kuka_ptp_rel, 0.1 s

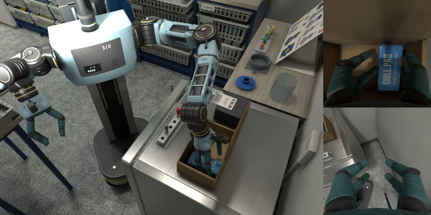R joints 69 67 -34 135 -97 97 -45, 430 -218 245, 56 15 -82, 26 -97 0, 35, tips 19 -25 131, 19 26 131, -19 26 131, -19 -26 131. L joints 107 38 -118 84 -98 72 -4, 607 268 63, 30 25 -92, 62 -78 0, 74, tips 18 68 130, 19 -23 131, -19 -3 128, -19 65 130. Torso joints 646. Base. Camera 949 -25 855, -61 20 -76, 37 93 -5

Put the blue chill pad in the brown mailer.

R: GRIP(35.5)
L: PTP_REL {A1 -0.78, A2 -0.17, A3 -0.18, A4 -0.22, A5 -0.52, A6 -0.65, A7 0.37}
L: GRIP(74.3)
